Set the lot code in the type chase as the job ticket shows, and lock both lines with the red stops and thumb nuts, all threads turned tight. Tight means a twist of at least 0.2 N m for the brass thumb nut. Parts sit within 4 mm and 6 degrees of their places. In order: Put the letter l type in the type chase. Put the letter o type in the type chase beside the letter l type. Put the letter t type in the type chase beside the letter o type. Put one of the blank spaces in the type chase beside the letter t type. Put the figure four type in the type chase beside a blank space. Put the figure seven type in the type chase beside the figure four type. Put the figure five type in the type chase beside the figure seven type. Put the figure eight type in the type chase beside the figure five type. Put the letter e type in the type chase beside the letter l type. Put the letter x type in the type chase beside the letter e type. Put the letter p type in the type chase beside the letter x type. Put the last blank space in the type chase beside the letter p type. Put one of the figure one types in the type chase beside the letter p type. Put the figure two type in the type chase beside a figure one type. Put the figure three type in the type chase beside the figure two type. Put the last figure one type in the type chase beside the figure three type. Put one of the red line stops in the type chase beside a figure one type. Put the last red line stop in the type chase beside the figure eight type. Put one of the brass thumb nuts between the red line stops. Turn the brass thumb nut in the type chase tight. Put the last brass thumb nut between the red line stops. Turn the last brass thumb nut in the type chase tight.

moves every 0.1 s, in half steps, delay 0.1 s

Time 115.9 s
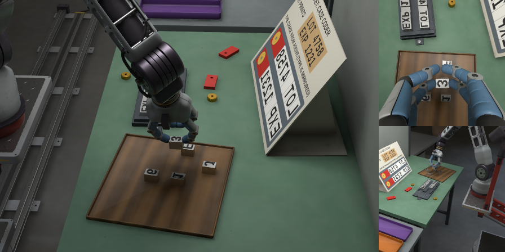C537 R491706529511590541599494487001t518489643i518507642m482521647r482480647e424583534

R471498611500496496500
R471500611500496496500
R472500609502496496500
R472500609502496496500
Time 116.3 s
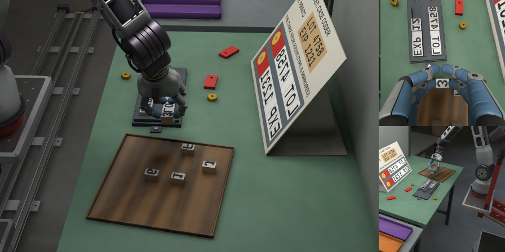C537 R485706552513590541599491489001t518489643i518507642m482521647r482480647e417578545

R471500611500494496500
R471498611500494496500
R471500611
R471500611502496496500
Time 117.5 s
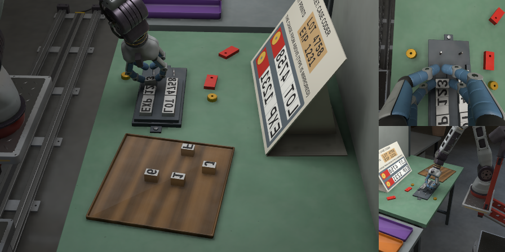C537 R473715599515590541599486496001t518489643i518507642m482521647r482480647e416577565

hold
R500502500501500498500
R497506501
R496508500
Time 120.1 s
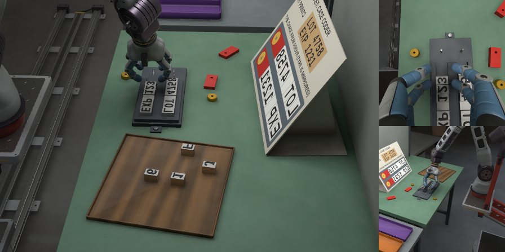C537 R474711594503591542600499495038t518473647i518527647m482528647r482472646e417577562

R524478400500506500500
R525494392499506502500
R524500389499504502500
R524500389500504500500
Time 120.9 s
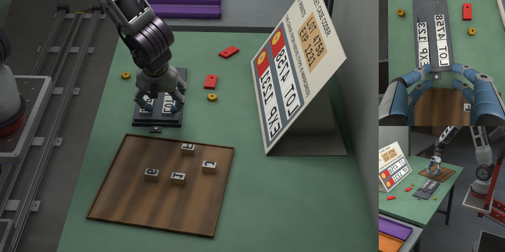C537 R484708552505591542599500488038t518473647i518527647m482528647r482472646e421580546

R524502389500506500500
R526500390
R526500390498506499500
R525504392497506501500
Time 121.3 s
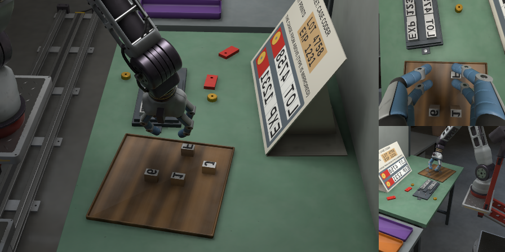C537 R490709526507590542599500484038t518473647i518527647m482528647r482472646e426585532

R524514395499506502500
R520526412500504500500
R512536445
R505536480
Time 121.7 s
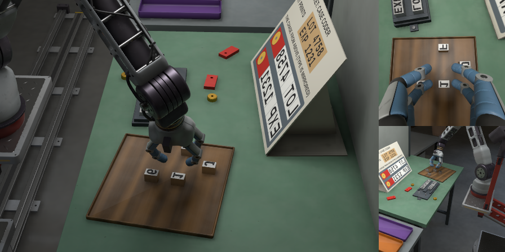C537 R494713509508590542598500481038t518473647i518527647m482528647r482472646e431592521

R502524496
hold
hold
hold
R500512500t500503500i500497500m500497500r500502500
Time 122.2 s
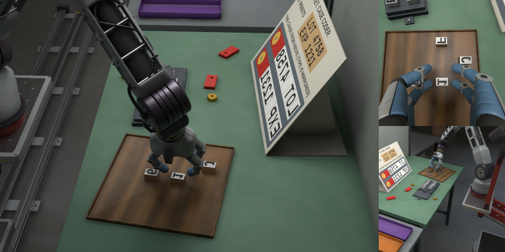C537 R494716508508591542598500481038t518473647i518527647m482528647r482472646e432593520

R500524500t500506500i500494500m500494500r500506500
R500524500t500509500i500490500m500491500r500509500
R500514500t500505500i500495500m500490500r500511500
Rt500505500i500495500m500495500r500505500
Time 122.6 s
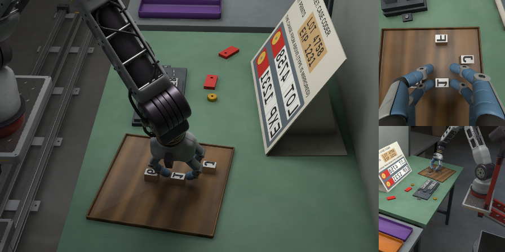C537 R494720508508591542598500481024t518480647i518520647m482522647r482478647e434595519

R500498500t500501499i500498499m500497499r500502499
R499480502t500504498i500493497m500492497r500507497
R500460504t500507497i500489496m500487495r500513495
R495438522t500507498i500489496m500486495r500514495
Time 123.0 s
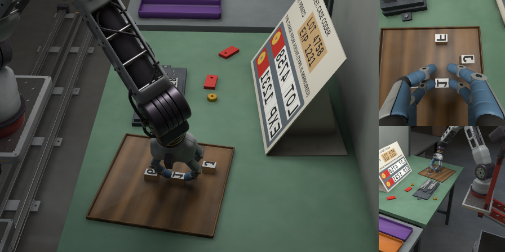C537 R494718509508591542598500481015t518483645i518515645m482521647r482479647e432593520

R490430546
R484448577499498497500i500497499
R480478597500494496500
R476496609500494496500
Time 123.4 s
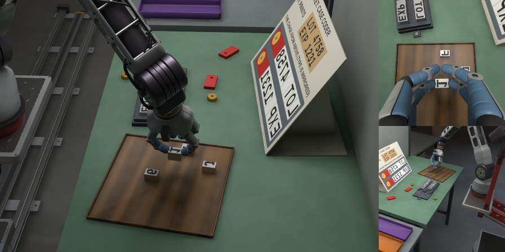C537 R492706520509591541598498481001t518489644i518507642m482520646r482479646e425585531

R474498610500494496500
R474498610501494494500
R476500611501494494500
R476500611500494496500
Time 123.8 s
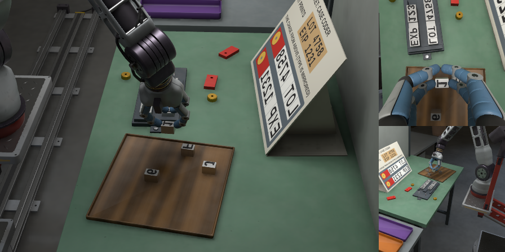C537 R487706543511590541599495486001t518490644i518507642m482520646r482479646e419579542

R476500611500494496500
R476500609500496496500
R476500609500496496500
R476498609501494494500
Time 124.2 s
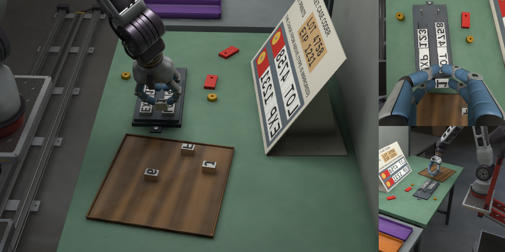C537 R482706563512590541599492489001t518490644i518507642m482520646r482479646e415577550

R476498611501494494500
R476500611500494496500
R475502608500494496500
R477514603502496496500
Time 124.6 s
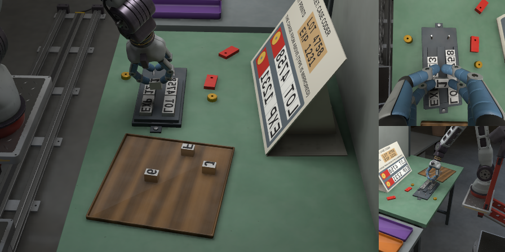C537 R476706589514590541599488494001t518490644i518507642m482520646r482479646e410575561

R479528590502496496500
R487542556
R495544520501498498500
R502530501
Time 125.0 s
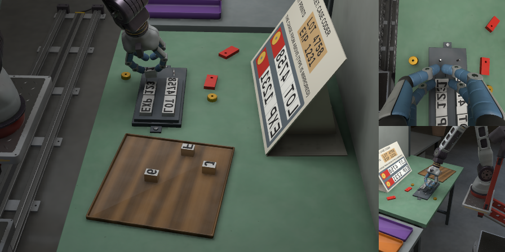C537 R473713604515590541599486496001t518490644i518507642m482520646r482479646e415577567

hold
hold
hold
R500502500
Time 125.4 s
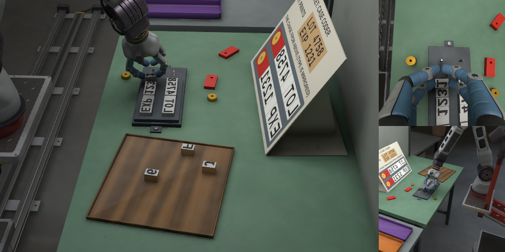C537 R473715604515590541599485496001t518490644i518507642m482520646r482479646e416577567

R500504500500502500500
R500508500
R497506501
R498506499500500504500
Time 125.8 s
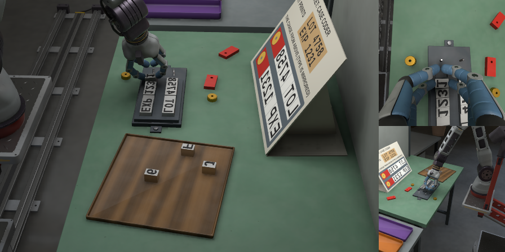C537 R473717604515590541599485495001t518490644i518507642m482520646r482479646e417578567

R502506496501500512500
R507510495503500517500
R507508495502500519500
R506508496501500516500
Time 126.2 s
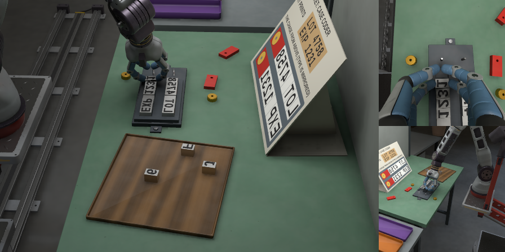C537 R473718603506590542600496495001t518490644i518507642m482520646r482479646e422580567

R504506497500500509500
hold
hold
hold
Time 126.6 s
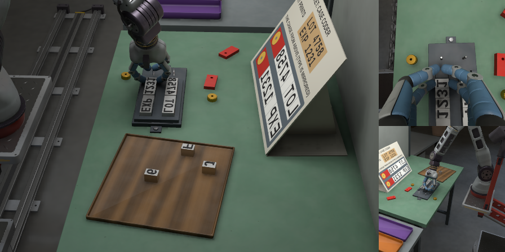C537 R474718603502591542600500495001t518490644i518507642m482520646r482479646e424581567

R500500500
hold
hold
hold
R500500500
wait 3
Rt500499500m500487496
Rt500495501i500506502m500493498r500507498
R500502500t500487503i500515504m500502500r500498500
Rt500484502i500521504m500508500r500493500
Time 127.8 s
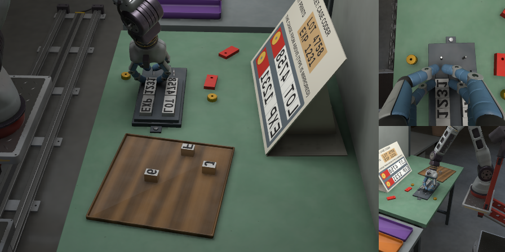C537 R474718603502591542600499495011t518484645i518512644m482521646r482479646e424581567

Rt500487502m500508500r500492500
Rm500507500r500492500
Rm500503500
Rr500496501
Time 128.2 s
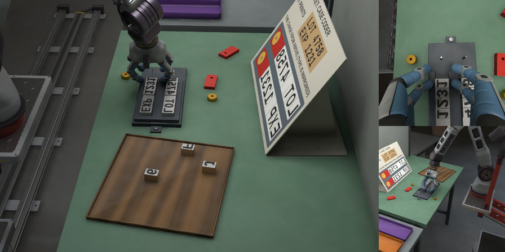C537 R474719603502591542600500495040t518472647i518528646m482528646r482471646e424581567

R502496501r500499501
R500482500r500501500
R508466502497500501500r500502500
R538458508487504503500r500502500
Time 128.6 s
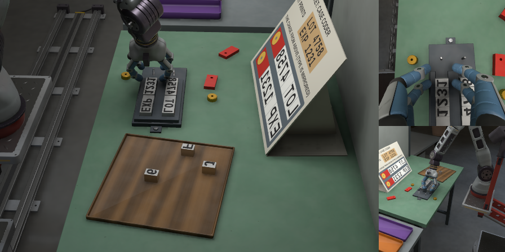C537 R474715603502591542600500495040t518472647i518528646m482528646r482470647e421579567

R573462515478506504500
R599478521470508505500
R612496523466510505500
R615506524462512503500
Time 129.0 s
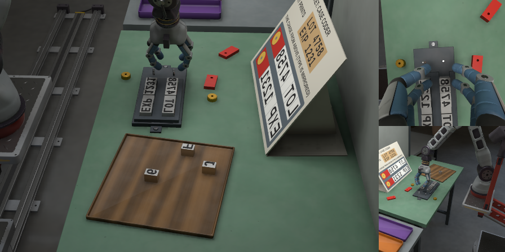C537 R492710606500597524599502490040t518472647i518528646m482529646r482471647e427583573

R612510523463510502500
R597530520470508501500
R573548515478508500500
R538552508
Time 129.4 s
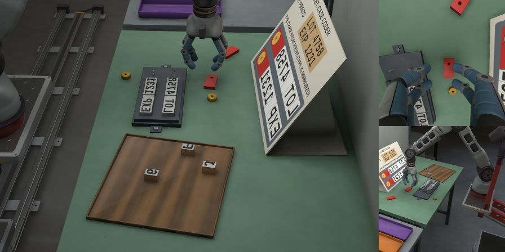C537 R512716609499600502599501484040t518472647i518528646m482529646r482471647e442595582

R514542503
R500524500
hold
hold
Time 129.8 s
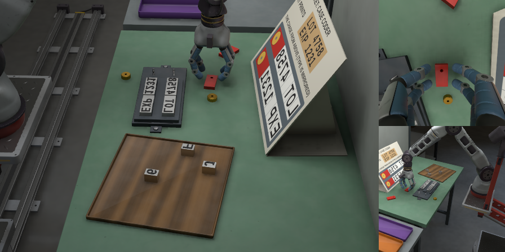C537 R514722610500600500599500483040t518472647i518528646m482529646r482471647e446599584

R500502500
R500504500t500502500i500498500m500498500r500502500
R501516498t500506500i500495500m500495500r500506500
R501526498t500505500i500491500m500492500r500509500
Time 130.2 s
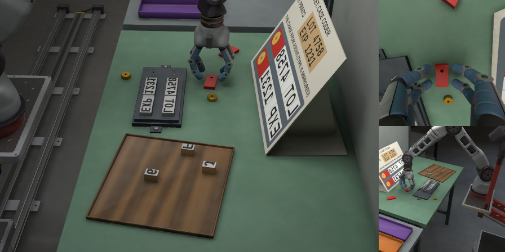C537 R514723610500600501599500483037t518474647i518526646m482527646r482473647e446599584

R500524500t500505500i500495500m500496500r500505500
R500514500t500505500i500495500m500496500r500505500
R500504500t500505500i500501500m500496500r500501500
Rt500503499i500495499m500495499r500506499
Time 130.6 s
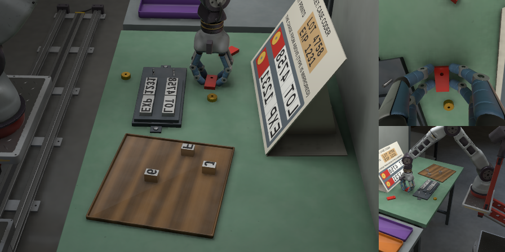C537 R514726610500600501599500483027t518479647i518522647m482522647r482478647e448601584

Rt500508497i500487496m500488496r500513496
R500500500t500512495i500478492m500481493r500520492
R500488500t500513495m500480493r500520492
R500472500m500481493
